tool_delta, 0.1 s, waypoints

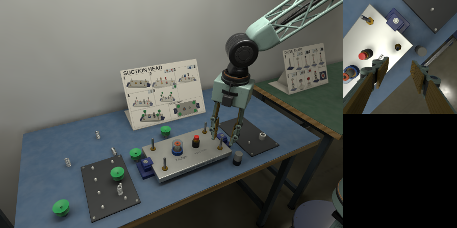R 207 559 657, -1 100 0, 87 1 -49, 58. Base. Camera 707, 0 57 82, 100 -1 0

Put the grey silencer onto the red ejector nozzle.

R506513502499500482500 B500500500
